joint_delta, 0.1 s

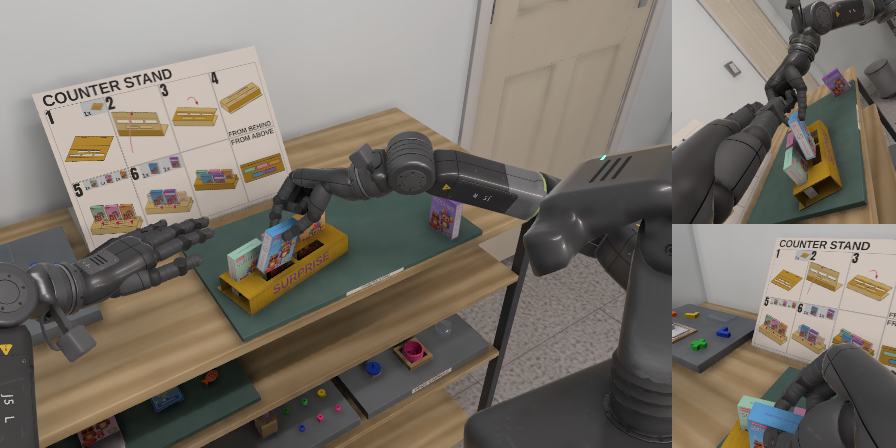R joints 99 12 -70 83 -109 48 -120, 588 164 138, -9 66 -75, 91 37 21, 5, tips 15 33 124, 16 61 126, 6 45 63, -10 43 55, -22 42 51. L joints 61 74 -20 90 -51 76 133, 496 357 149, 23 -43 -87, -41 77 -49, 30, tips 55 -104 75, 27 -143 97, 4 -153 102, -17 -140 103, -39 -121 88. Torso joints 154. Base. Camera -110 377 697, 73 -32 -60, -40 -92 0

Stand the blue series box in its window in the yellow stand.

R497501500503493498510495t501511497i501489497m500500500r500500500l500500500 L500500500500500500500499i500500500m500500500r499495494l500501501 B500500500
